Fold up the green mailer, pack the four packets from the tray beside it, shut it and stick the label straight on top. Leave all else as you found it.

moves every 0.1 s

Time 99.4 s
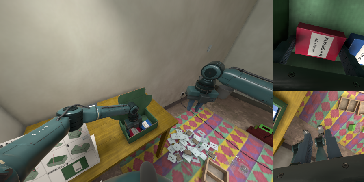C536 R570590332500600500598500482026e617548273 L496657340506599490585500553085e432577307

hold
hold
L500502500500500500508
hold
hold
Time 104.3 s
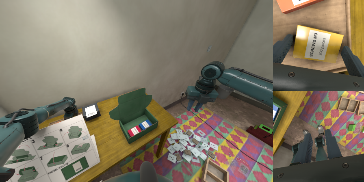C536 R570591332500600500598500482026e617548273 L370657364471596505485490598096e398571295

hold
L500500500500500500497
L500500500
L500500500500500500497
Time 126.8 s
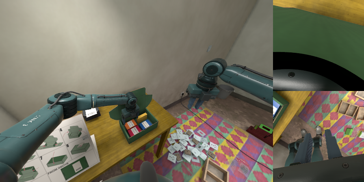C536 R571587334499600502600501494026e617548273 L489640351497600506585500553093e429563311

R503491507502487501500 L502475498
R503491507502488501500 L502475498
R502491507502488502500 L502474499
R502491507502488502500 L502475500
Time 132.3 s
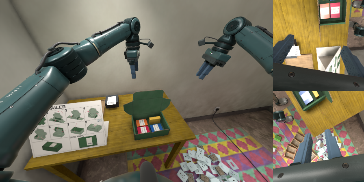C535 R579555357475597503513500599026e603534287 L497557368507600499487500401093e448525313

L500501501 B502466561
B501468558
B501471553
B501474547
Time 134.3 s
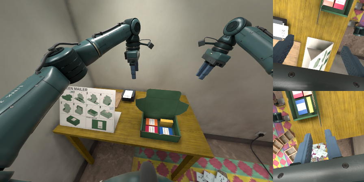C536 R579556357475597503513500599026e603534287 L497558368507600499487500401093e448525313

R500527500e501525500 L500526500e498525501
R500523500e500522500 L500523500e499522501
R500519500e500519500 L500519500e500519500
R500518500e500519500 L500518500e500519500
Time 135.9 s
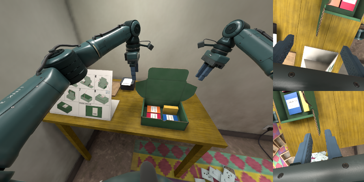C536 R579557357475597503513500599026e604535287 L497559368507600499487500401093e447526313

R500509500e498512501 L500510500e503512499
R500504500 Le503506499
hold
hold
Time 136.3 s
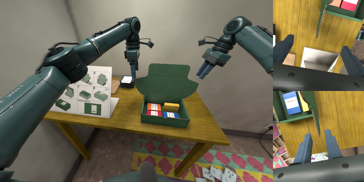C536 R579555357475597503513500599026e603534287 L497557368507600499487500401093e448524313

hold
hold
R504505496 L504509500500500500460
R507510493500501500500 L507518500500500500460
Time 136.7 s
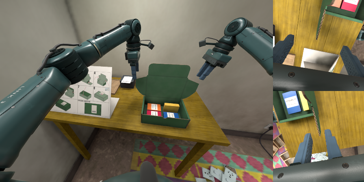C536 R581557356475597503514500599026e604535286 L499560368507600499487500401088e448525313

R504514496 L508522500500500500460
R498516499 L506521501500500500460
R495517501 L504521500500500500460
R496517501 L503522500500501500460
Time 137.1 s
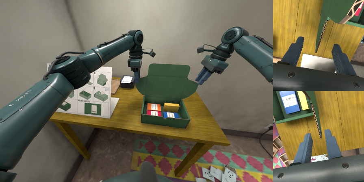C536 R580564356475597503514500599026e607539285 L501569368507600499486500401052e448531314

R496517500 L502522500500501500468
R496516500 L501520500
R497510500 L501512500
L500504500
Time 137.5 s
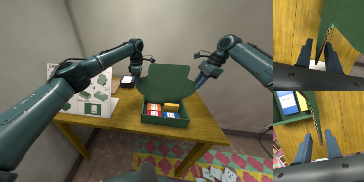C536 R579569356475597503514500599026e607542284 L502576368507600499486500401024e447535314

hold
L500500500
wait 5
R497500501500500500474 L500500500500500500488
R495500501 L499499499500499500500
R497501500501503500500 L499500498500496500500
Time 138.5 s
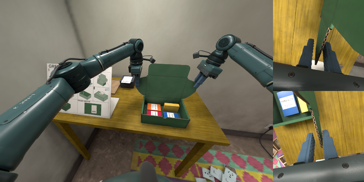C536 R577569356475597503514500599013e607542284 L501576368507600499486500401015e447535315

R499501498501507500500 L499500497500493500500
R499500494500513500500 L500500494500487498500e487499500
R498500491500520500500e515502486 L500500491501480495500
R496500488501528500500 L501501487502472491500
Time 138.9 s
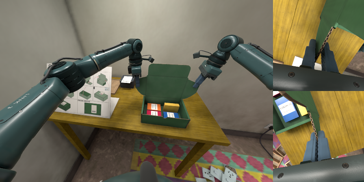C536 R576569354476597509533499594002e611543281 L501575365510599502506501400013e441535315

R494500487501534501500 L502502485504466485500
R492500489501535501500 L503502486509466479500
R491499490500533501500 L505502487513468475500
R491499491500531501500 L507502487517470474500
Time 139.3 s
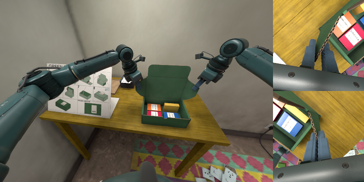C536 R573570349483596522574498567002e617545274 L503576359533591525554504416013e419543312

R491499493500529501500 L508502488521472474500
R493499495500522501500 L507501490518480480500
R497499498500510501500e501496499 L505500493508492490500
hold
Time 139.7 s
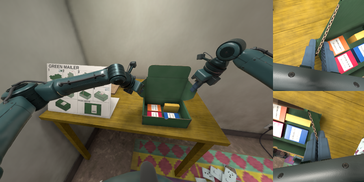C536 R571570347490596527591498541002e617545273 L505576355545570555577502436013e408550307

L501500500500500500500
L500500500500500500500
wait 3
R500498500
R500498500500501500500
hold
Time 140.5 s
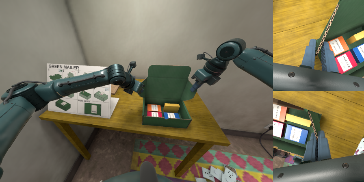C536 R571570347490596527591498541002e617545274 L505576355545570555577502436013e408550307

hold
R497499498502508501500 L503501497501492499487
R493499495503517501500 L506501494503484499500
R490500494505523501500 L510503491504477499500
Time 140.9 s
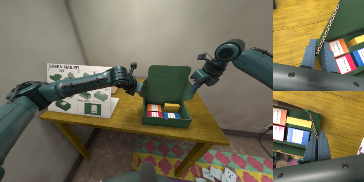C536 R569570346493595529596498529002e617545273 L506577354539569561584502445013e412551309

R488501493507526502500 L511503490506472497500
R487503492510526503500 L512504490509472495500e542507511
R488504491512524502500 L511505490511475495500e541506509
R490507489515517501500 L506508490514482495500
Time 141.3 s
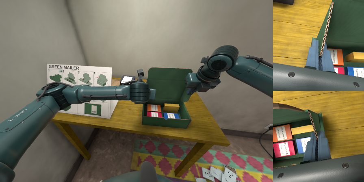C536 R564572342505590542599499490002e617546273 L511579350515559580598500482003e428553313

R494509487517510500500 L502511491517490496500
R496510487517504499500 L500512491518496497500
R497511488517500498500e512507480 L499514492517499497500
R498512488516499497500 L499515493517501498500
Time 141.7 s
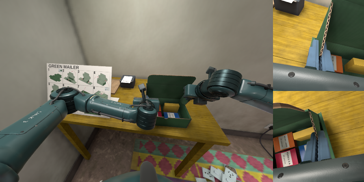C536 R563576337510575566598503481002e622551265 L511582346509534594600498491002e433559313

R498512489515498496500 L498516494517502499500
R499511492513498496500 L498516495514502500500
R499509494510498497500 L499514497510502500500e503507498
R499505497505498498500 L499511499505501501500
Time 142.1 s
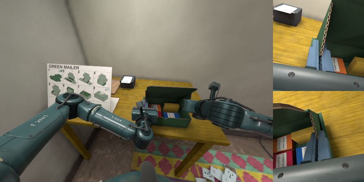C535 R562582334512558581599502484002e625555258 L511587344512510599599498488002e434564312

R500501500500499499500
hold
hold
R500499501499500500540
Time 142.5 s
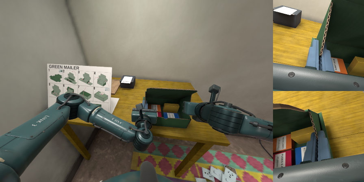C535 R562583333512556582599502485002e626556258 L511588344512509599599498488002e434564312

R499499501499500500540
R499499501498500499540
R500500501498500499540
R501501501499500500540
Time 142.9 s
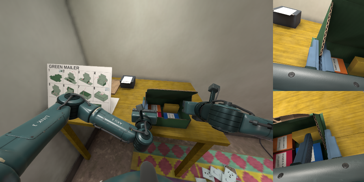C535 R562582333512557581599501485029e625556259 L511588343513508599599499487002e435564312

hold
R501501501
hold
hold
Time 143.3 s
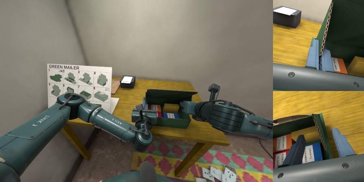C535 R562582333512557581599501485057e625556258 L511588343513508599599499487002e435564312

hold
R500502497495499500500
R500504489487496501500
R500506481480496502500
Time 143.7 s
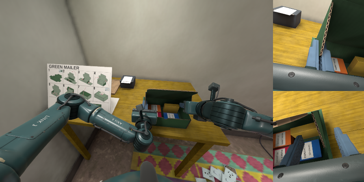C535 R562583332511562578599501486060e626554258 L511588343513508599599499487002e435564312

R498509476476498502500
R506504475478494500500
R521493477485485497500
R529481482489478494500
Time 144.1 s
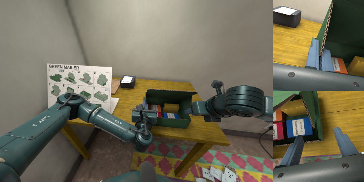C535 R566583320502584554600497500060e629549251 L511588343513508599599499487002e435564312

R526471489490473492500
R517464496490470491500
R509460500489469491500
R500459505489469491500
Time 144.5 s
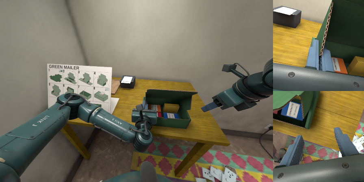C535 R574568318493592539590489543060e631543247 L511588344513508599599499487002e435564312

R493460510489469491500e485485541
R484465514490469492500e479480546
R475473519490470492500e473477548
R468481522490470491500e467470546
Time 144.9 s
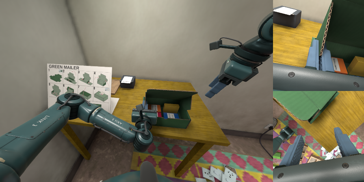C535 R568552323490598520558490580060e622535266 L511588343513508599599499487002e435564312

R465485522490469491500e463464540
R464489522491471492500e461463533
R462494522492474494500e458465528
R461500521494481496500e459470522
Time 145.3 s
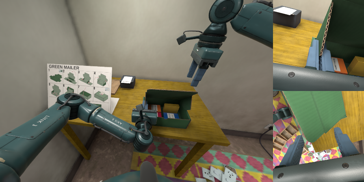C535 R552547332498600502518498598060e604519282 L511588343513508599599499487002e435564312

R461506519e464479518
R462511518e469492517
R462515517e470501518
R470517507500500500500
